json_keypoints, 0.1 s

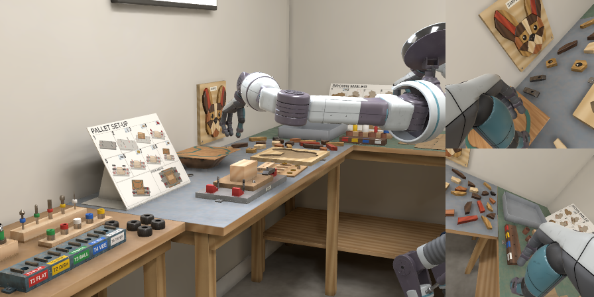R 569 -333 224, -1 0 -100, 100 -1 -1, 14, tips 22 34 153, 23 82 155, 8 55 93. L 778 532 142, 0 1 -100, -99 -13 0, 35, tips 22 -31 153, 33 -86 154, 9 -86 154. Base. Camera -1341 2061 555, 81 -56 -18, -57 -82 -1
{"right": {"points": [569.4, -332.5, 343.9, 551.9, -332.4, 224.0, 585.5, -332.6, 223.8], "thumb": [21.7, 34.2, 153.1], "index": [22.9, 81.7, 154.6], "middle": [8.3, 54.8, 92.8]}, "left": {"points": [778.6, 531.8, 262.0, 751.0, 528.9, 142.1, 805.2, 535.9, 141.9], "thumb": [21.7, -30.7, 152.7], "index": [33.5, -85.8, 154.4], "middle": [9.2, -85.9, 154.0]}, "base": [0.0, 0.0, 0.000]}

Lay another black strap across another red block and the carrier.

{"right": {"points": [569.8, -332.5, 343.8, 552.1, -332.2, 223.9, 586.1, -332.4, 223.7], "thumb": [21.9, 34.2, 153.1], "index": [22.8, 81.6, 154.5], "middle": [8.3, 55.1, 92.3]}, "left": {"points": [834.1, 517.2, 256.9, 806.1, 518.6, 136.8, 862.8, 516.3, 137.0], "thumb": [21.7, -29.3, 152.7], "index": [33.3, -86.7, 154.4], "middle": [9.2, -86.8, 154.0]}, "base": [-0.2, 0.0, 0.000]}
